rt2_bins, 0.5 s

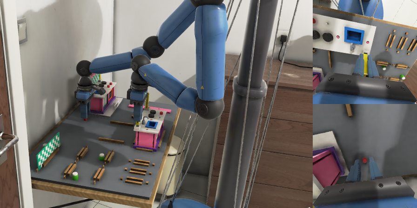R 584 -71 806, 0 0 -100, 0 100 0, 28. L 300 95 910, 0 0 -100, 0 100 0, 12. Base. Camera 36 1354 1536, 14 -91 -40, -98 -18 7

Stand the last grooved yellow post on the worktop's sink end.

0 128 128 125 128 128 128 180 128 128 128 128 128 128 254 128 128 128
